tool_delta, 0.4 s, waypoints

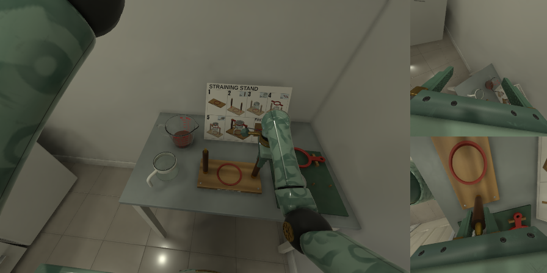R 220 546 374, 1 100 0, 17 0 99, 24. L -427 112 230, -21 67 71, 73 -37 57, 110. Base. Head 6 47. Camera 685, 0 73 68, 100 0 0

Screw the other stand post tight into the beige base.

R498499504500500468516 L500500500 B500500500
